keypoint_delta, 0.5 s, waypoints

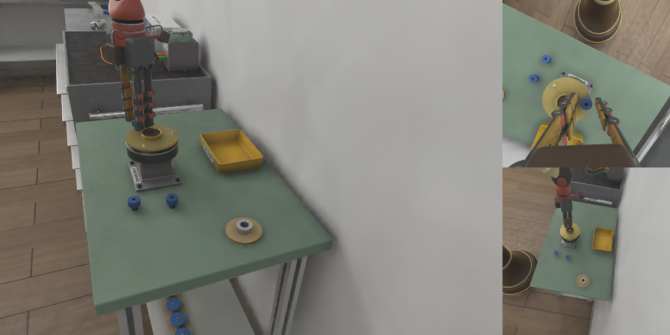R -227 369 756, 0 100 0, -78 0 63, 38. Camera 507, 5 54 84, 100 -9 0

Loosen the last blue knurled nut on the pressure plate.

R500500499471500525530500478
